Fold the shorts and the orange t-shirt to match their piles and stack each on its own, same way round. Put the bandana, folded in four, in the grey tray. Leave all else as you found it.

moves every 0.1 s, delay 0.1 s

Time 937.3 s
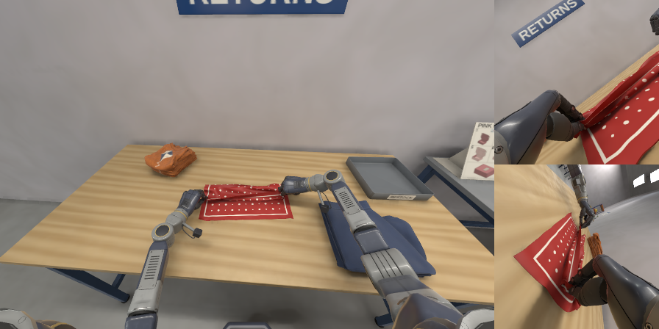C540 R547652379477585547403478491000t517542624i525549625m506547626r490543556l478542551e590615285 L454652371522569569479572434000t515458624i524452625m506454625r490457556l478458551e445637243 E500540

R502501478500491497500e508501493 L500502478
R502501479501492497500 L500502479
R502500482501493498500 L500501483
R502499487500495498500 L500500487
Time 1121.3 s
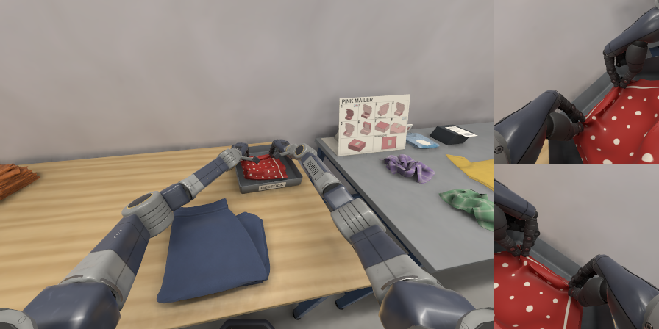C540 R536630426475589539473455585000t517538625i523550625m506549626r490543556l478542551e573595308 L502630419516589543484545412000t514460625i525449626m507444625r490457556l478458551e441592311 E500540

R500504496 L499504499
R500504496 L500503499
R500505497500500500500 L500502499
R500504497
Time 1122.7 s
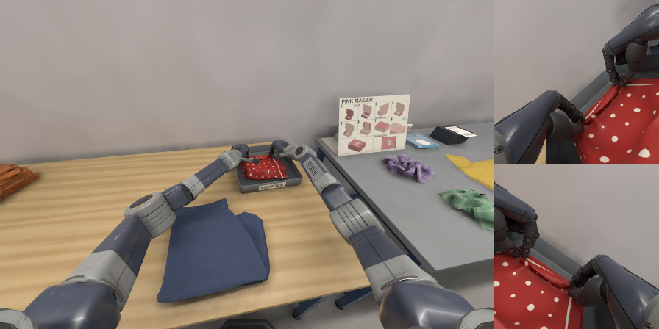C540 R536631426474588539473455585000t517538625i523551625m507550626r490542556l478541551e572596308 L502632419516589543484545412000t514460625i525448626m507443625r490458556l478458551e443592311 E500540

R498498500t498481500i500519500m499520500r500499505l501499504 L500498501t502520500i500481500m499485501r500501505
R499496500i499513499l500499502 L501497501t500516500i499487499m500491501l500501504
R499496500t500494500i499505499m500505500r500500502l500500502 L501497501t500507500i499496499r500500502
R498497500r500500502l500500502 L501498500t500504500r500500502l500500501
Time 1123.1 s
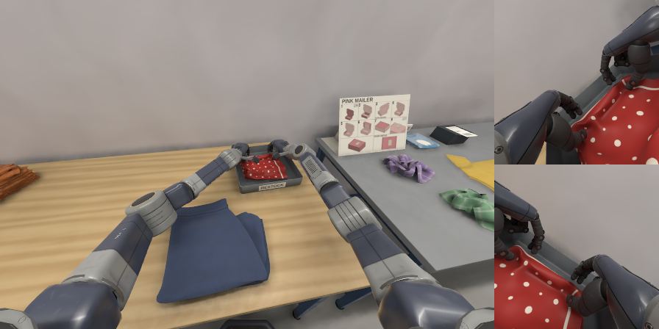C540 R536631427474588539473455585032t515524624i524571626m506571625r490541562l478540556e571594309 L502631421516589543484545412032t515476624i524429626m506429625r490459563l479461558e444591311 E500540

R498497501m500499500r500500502 L500498501m500501500r500500502l500500501
R499497501t500501500r500500502l501500501 L500498501r500500502
R499497500l501500501 L500498501
R499497500r500499501 L501498501r500501501
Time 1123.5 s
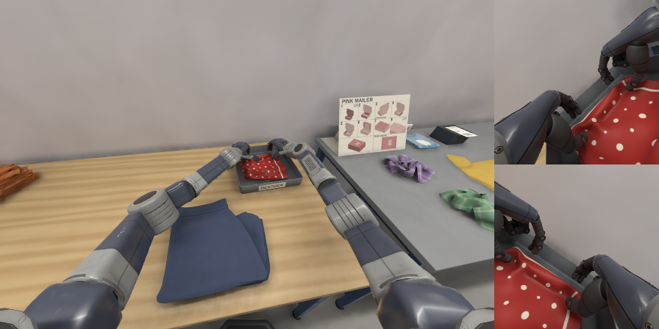C540 R536630428474588539473455585035t515522624i523572625m506571625r490541565l478540558e569593310 L502631422516589543484545412035t515479624i523429625m506429625r490459565l478461559e445590312 E500540

Rl500499501 Lt500499501
L500498498t500498500
R499495497 L499495498t500498500
R499491497 L499491498
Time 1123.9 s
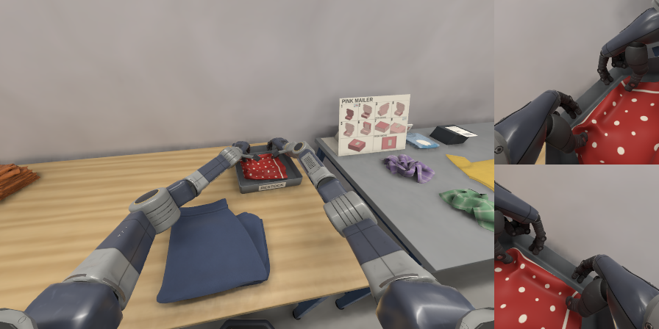C540 R535630429474588539473455585034t515522624i523572625m506571625r490540566l479539559e568591311 L502630422516589543484545412035t515479625i523429625m506429625r490460566l478461559e446590312 E500540

R500487497 L500488497
R501486496 L500487497
R500485495 L500486496
R500484494 L500485495
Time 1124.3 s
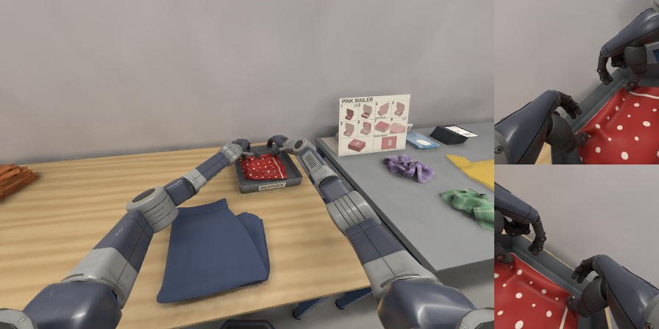C540 R535625429474588539473455585034t515522624i523572625m506571625r490540566l479539559e570591310 L502626422516589543484545412034t515478624i523429625m506429625r490460566l478461559e444588312 E500540

R500483493 L501484494
R501483491 L501483492
R501485490 L501484490
R502485490 L501486490
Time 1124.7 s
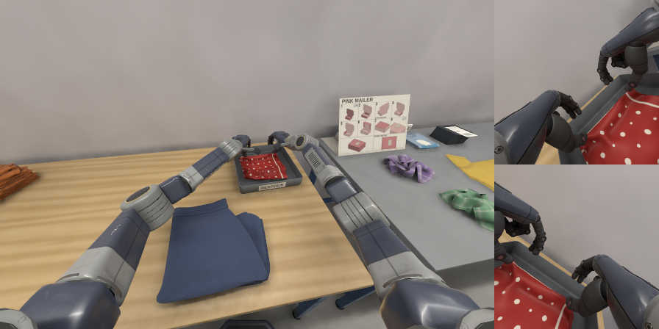C540 R536619427474588539473455585034t515522624i523572625m506571625r490540566l479539559e575591309 L503619420516589543484545412034t515478624i523429625m506429625r490460566l478461559e441587312 E500540

R502487489 L502488490
R501490490 L501490490
R500494493 L501494493e497496501
hold
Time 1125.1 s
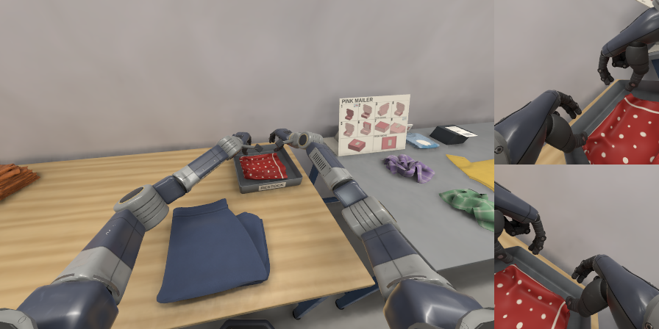C540 R537613423475588539473455585034t515522624i523572625m506571625r490540566l479539559e580592307 L503614416516589543484545412034t515478624i523429625m506429625r490460566l478461559e438587312 E500540

hold
R500499499
L500499498t500496500i500503500m500504500
L501498494498499501500i500504500
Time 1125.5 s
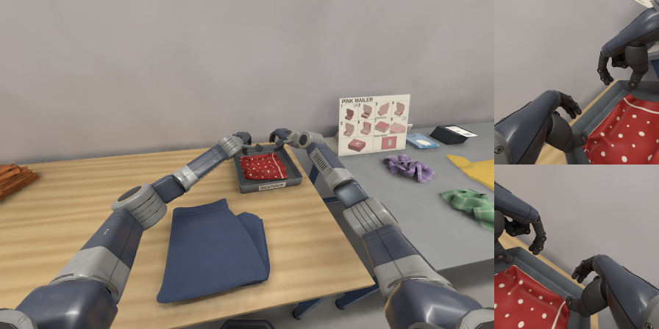C540 R537613422474588539473455585034t515522624i523572625m506571625r490540566l479539559e580592307 L503614416516589543484545412034t515478624i523429625m506429625r490460566l478461559e438586312 E500540

L502499489496498502500t500496500i500504500
L505499483494497503500t500496499i500501500m500502499
L506500480492497504500t501486496i500506498m500507497r500499498l501500498
L507500480491497504500t500497500i500501500m500502500r500499500l501500500
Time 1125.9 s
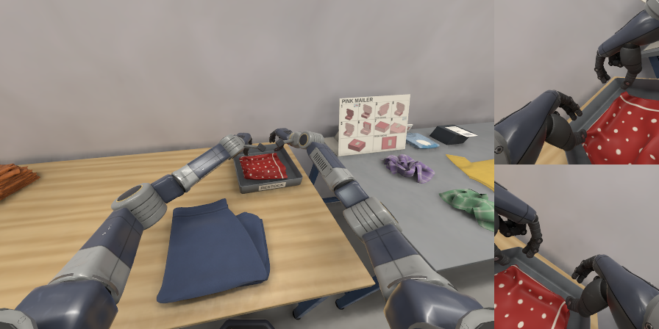C540 R537613422474588539473455585034t515522624i523572625m506571625r490540566l479539559e580592307 L504614412513591538486540409025t515473624i523433625m506433625r490460566l478461559e438586312 E500540

L506500480491497504500t501491498i500505499m500505499r500500498l500500499
L507501481491496505500t499507502i500498501m500496501r500500501l500500501
L506502483490496505500m500496501
L506504484490498503500t499508502
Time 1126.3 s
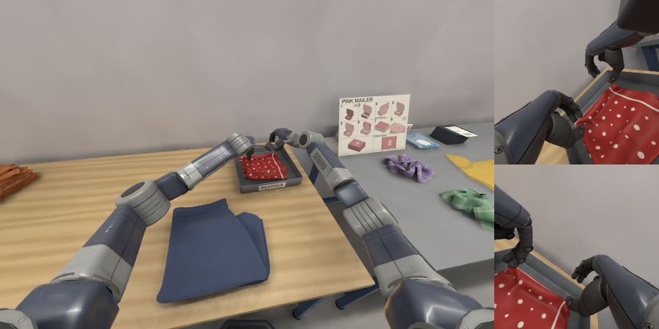C540 R537613423474588539473455585034t515522624i523572625m506571625r490540566l479539559e580592307 L507615403505596526488527404013t516465623i523437624m506438624r490460565l479461558e441583314 E500540

L506508485490500502500
L506512486490500501500
L506515487491500501500e510498501
L504517489492500501500
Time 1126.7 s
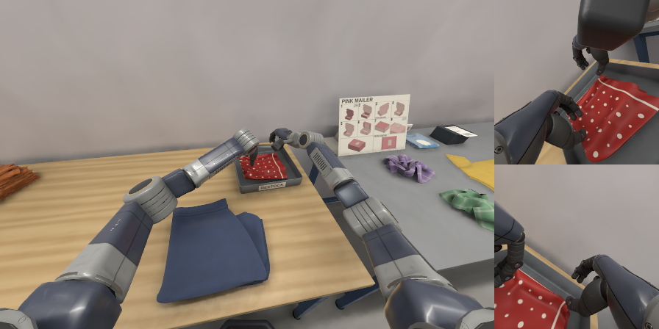C540 R537613423474588539473455585034t515522624i523572625m506571625r490540566l479539559e580592307 L510618396501599511489512401024t515473625i523434625m506434625r490459566l479461559e445582314 E500540

L502517492494500501500
L501518493496500500500
L501519494498500500500
L500516496498500500500
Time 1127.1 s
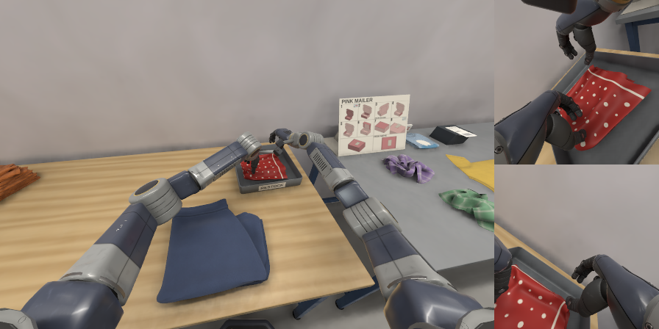C540 R537613423474588539473455585034t515522624i523572625m506571625r490540566l479539559e580593307 L511627393500600502489502401024t515473625i523434625m506433625r490459566l479461559e448584314 E500540

L499511497
L499505498
hold
hold
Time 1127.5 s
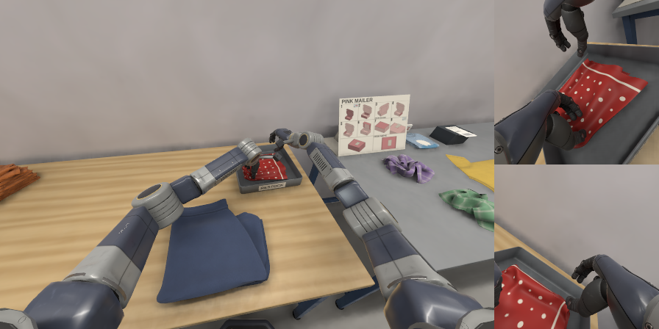C540 R537613422474588539473455585034t515522624i523572625m506571625r490540566l479539559e580593307 L511632391500600500489500401024t515473625i523434625m506433625r490459566l479461559e448586313 E500540

L500499499
L500500499
hold
L499500499
L499500499
L499501499
hold
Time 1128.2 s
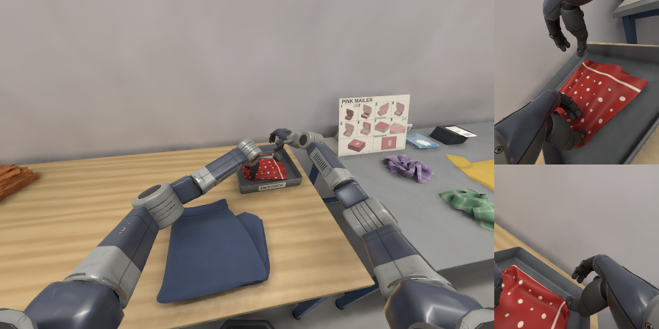C540 R537613423474588539473455585034t515522624i523572625m506571625r490540566l479539559e580593307 L512632392500600500489500401024t515473625i523434625m506433625r490459566l479461559e448586313 E500540

hold
L500500498
hold
L499500499
L499500499
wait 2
L499495499
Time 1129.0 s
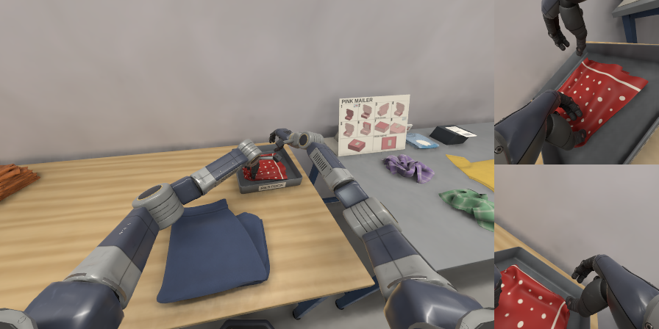C540 R537613423474588539473455585034t515522624i523572625m506571625r490540566l479539559e580593307 L512633392500600500489500401024t515473625i523434625m506433625r490459566l479461559e448587313 E500540

L499489499
L499483499
L499479498
L499478498
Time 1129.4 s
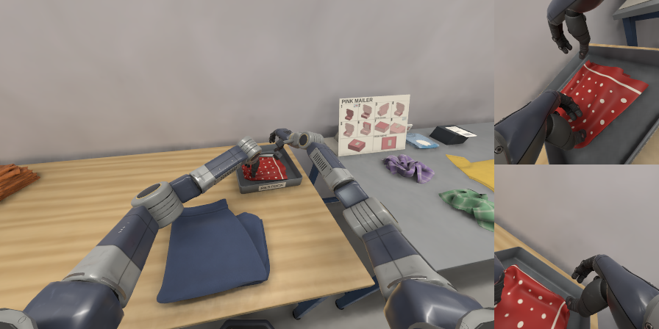C540 R537613422474588539473455585034t515522624i523572625m506571625r490540566l479539559e580593307 L511629392500600500489500401024t515473625i523434625m506433625r490459566l479461559e448585314 E500540

L498478498501500500500
L498478497502500500500
L497478496502500500500
L496477495502500500500
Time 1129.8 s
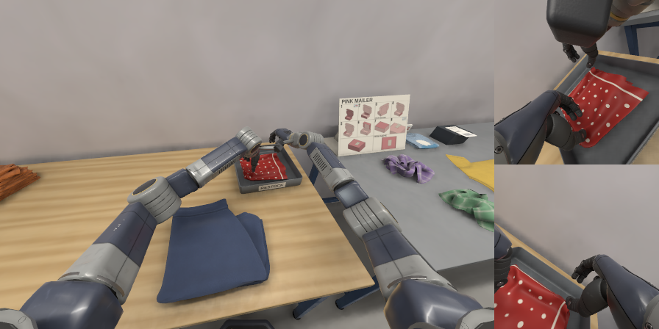C540 R537613422474588539473455585034t515522624i523572625m506571625r490540566l479539559e580593307 L511620391500600502489502401024t515473625i523434625m506433625r490459566l479461559e447582314 E500540

L495479495502500500500
L496483495e495491502
L497487496501500500500
hold
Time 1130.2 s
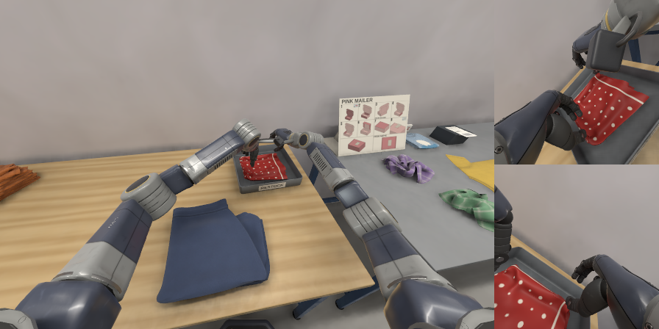C540 R537613423474588539473455585034t515522624i523572625m506571625r490540566l479539559e580593307 L510611390500600504489504401024t515473625i523434625m506433625r490459566l479461559e444579315 E500540

hold
hold
hold
R501493496501500500500t500496500i500504500m500505500 L496492495502500499500t500504500i500496500m500496500
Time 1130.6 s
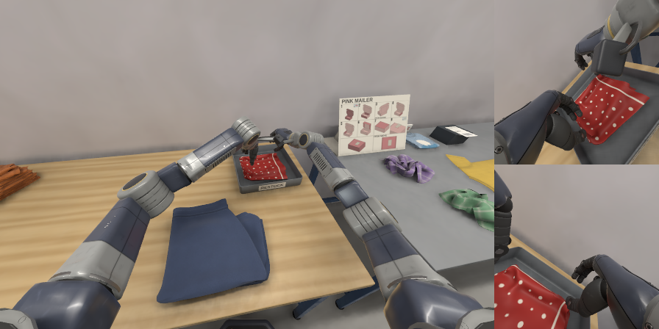C540 R537613423474588539473455585034t515522624i523572625m506571625r490540566l479539559e580592307 L509610389500600505489505401024t515473625i523434625m506433625r490459566l479461559e443578315 E500540

R503485493502501500500t500487500i500513500m500513500e509497498 L492485491505500499500t500512500i500487500m500488500
R506478489502502500500t500479500i500520500m500520500 L488477486507500499500t500520500i500480500m500480500
R507473487502502500500t500475500i500524500m500524500 L486473483509500499500t500525500i500476500m500476500
R508473485502502500500t500478498i500521499m500522500 L484473482510500499500t500526499i500475500m500475500
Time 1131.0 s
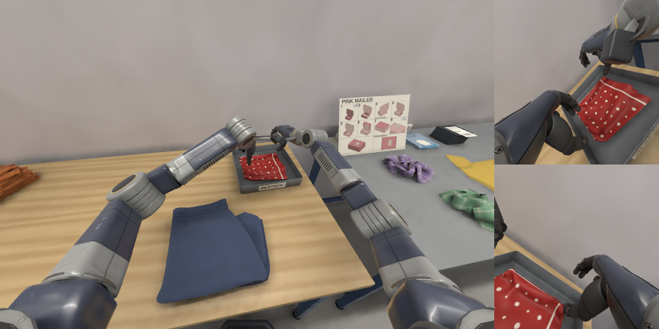C540 R539606420475587542475453584068t515506625i523589626m506588626r490540566l479539559e584592305 L506602386502599513489513401056t515488625i523417625m506417625r490459566l479461559e438578314 E500540

R508474483503502500500 L484476482509500499500t500520498i500482499m500481500
R509477482 L484479482508500499500i500491498
R510480481502501499500 L484481482508500500500e478499493
R510481479t500499500 L484483482507500500500e480498493
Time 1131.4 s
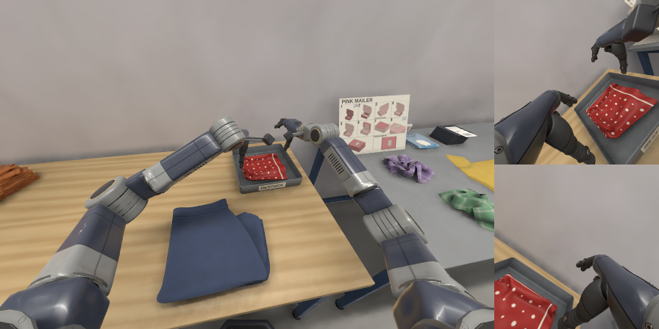C540 R543596413476586545477450583096t515489623i523606624m506606626r490540566l479539559e591593302 L499592379503596527490527404096t515512623i523397625m506394626r490459566l479461559e428579312 E500540

R509482477501501500500 L485484481506500499500e483499493
R510482476501502500500 L485485481506500499500
R510483474501502499500e515501488 L484485481506500500500
R510483472501501499500e516501487 L484486481506500499500
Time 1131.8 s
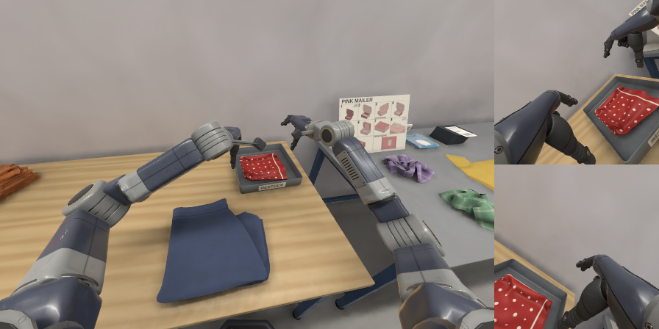C540 R547588403478585548478448583096t515488623i523606624m506606625r490540566l479539559e597595297 L492585371504593537490537408096t515512623i523399626m506394626r490459566l479461559e419579308 E500540

R511484471501501500500e514503486 L485486480506500499500
R511486470501501500500e513505485 L485488480506500500500
R511486468501501499500e513505484 L485489480507500500500
R512488466501501499500e512506482 L484491480507500499500
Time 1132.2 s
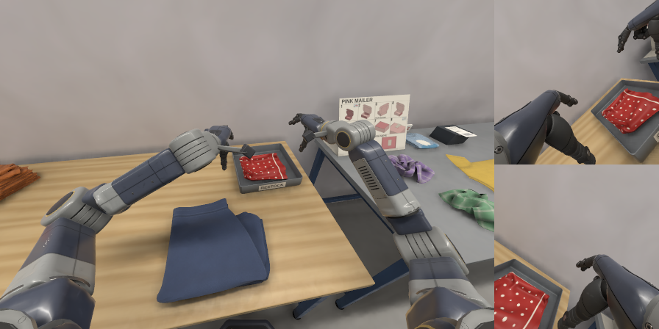C540 R552581391480584550480446582096t515488623i523606624m506606625r490540566l479539559e603596290 L486579363505589546490546412096t515512623i523399626m506394626r490459566l479461559e412580304 E500540

R512488465501501499500e512506481 L484492480506500499500
R512490463501501500500e512507479 L485494479506500499500
R511492463501501500500e511508479 L486495480506500500500
R510495469501501499500e508507482 L489497483505500500500
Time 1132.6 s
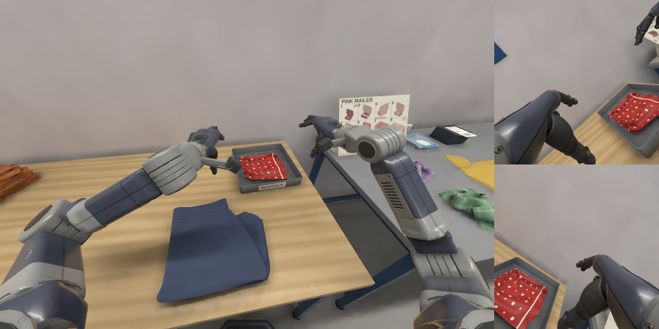C540 R558577376481583553481444581096t515488623i523606624m506606625r490540566l479539559e609599282 L479576355506584555491555417096t515512623i523399626m506394626r490459566l479461559e404583298 E500540

R507497477e505505487 L492499488503500500500
R503498488e502502493 L495500494502500500500
R501499496e501500498
Re500499501 L500500499
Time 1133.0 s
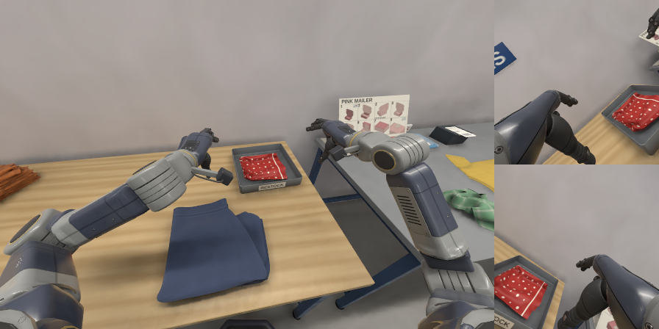C540 R561576368482583554481444581096t515488623i523606624m506606625r490540566l479539559e611602276 L476576351506581559491559420096t515512623i523399626m506394626r490459566l479461559e401585294 E500540

hold
hold
hold
hold
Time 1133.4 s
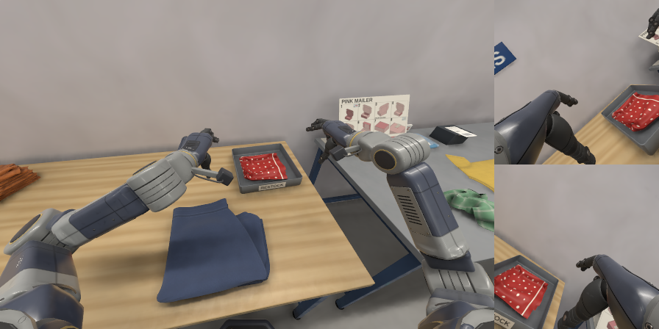C540 R561576368482583553481444581096t515488623i523606624m506606625r490540566l479539559e611601275 L477576351506581558491559420096t515512623i523399626m506394626r490459566l479461559e401585293 E500540

hold
hold
hold
hold
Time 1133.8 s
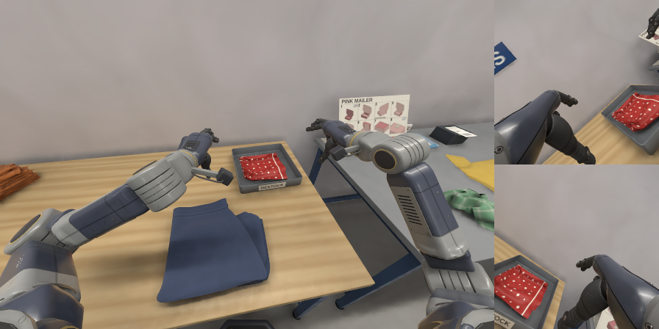C540 R561576368482583553481444581096t515488623i523606624m506606625r490540566l479539559e611601276 L477576351506581558491559420096t515512623i523399626m506394626r490459566l479461559e401585293 E500540

hold
hold
hold
hold
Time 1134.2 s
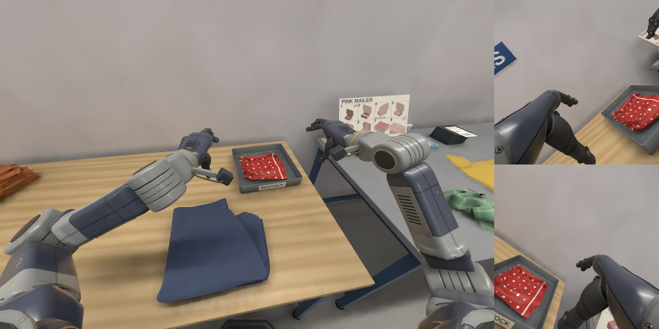C540 R561576368482583553481444581096t515488623i523606624m506606625r490540566l479539559e611601276 L477576351506581558491559420096t515512623i523399626m506394626r490459566l479461559e401585293 E500540

done
